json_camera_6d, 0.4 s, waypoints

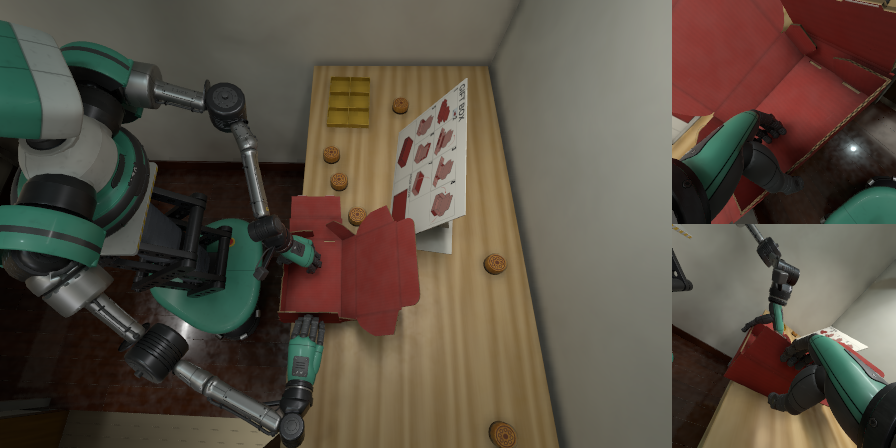R -79 273 850, 8 -14 99, 6 -99 -15, 53, tips 15 13 125, 21 80 125, 4 81 125, -12 81 121, -28 83 109. L -116 120 988, -24 35 91, -95 -27 -15, 72, tips 15 -2 124, 20 -88 125, 4 -90 124, -13 -87 121, -27 -89 109. Base. Camera 1758, -3 -40 -92
{"right": {"position": [-0.079, 0.273, 0.850], "rotation": [-0.995, -0.072, 0.068, 0.061, -0.987, -0.147], "gripper": 0.053, "thumb": [0.015, 0.013, 0.125], "index": [0.021, 0.080, 0.125], "middle": [0.004, 0.081, 0.125], "ring": [-0.012, 0.081, 0.121], "little": [-0.028, 0.083, 0.109]}, "left": {"position": [-0.116, 0.120, 0.988], "rotation": [-0.194, 0.897, -0.397, -0.951, -0.271, -0.147], "gripper": 0.072, "thumb": [0.015, -0.002, 0.124], "index": [0.020, -0.088, 0.125], "middle": [0.004, -0.090, 0.124], "ring": [-0.013, -0.087, 0.121], "little": [-0.027, -0.089, 0.109]}, "base": [0.000, 0.000, 0.000]}

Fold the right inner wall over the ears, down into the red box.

{"right": {"position": [-0.073, 0.255, 0.853], "rotation": [-0.999, -0.024, 0.045, 0.020, -0.996, -0.091], "gripper": 0.048, "thumb": [0.015, 0.018, 0.124], "index": [0.021, 0.079, 0.125], "middle": [0.004, 0.082, 0.125], "ring": [-0.012, 0.076, 0.121], "little": [-0.028, 0.078, 0.109]}, "left": {"position": [-0.118, 0.121, 0.997], "rotation": [-0.192, 0.897, -0.397, -0.946, -0.276, -0.167], "gripper": 0.068, "thumb": [0.015, -0.005, 0.125], "index": [0.020, -0.087, 0.125], "middle": [0.004, -0.093, 0.126], "ring": [-0.013, -0.087, 0.121], "little": [-0.027, -0.089, 0.109]}, "base": [0.000, 0.000, 0.000]}
